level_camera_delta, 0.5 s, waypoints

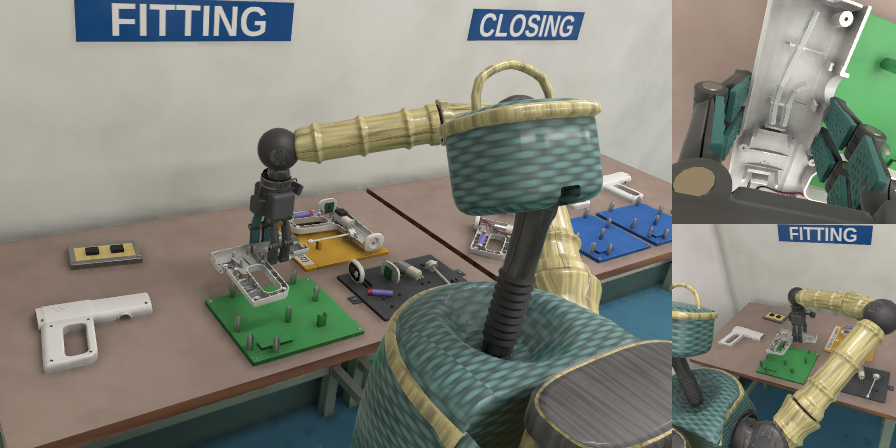R -60 699 1272, -1 100 2, 59 2 -81, 63. Camera 791, 5 44 90, 99 -12 0

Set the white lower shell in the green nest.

R533519445499508498497
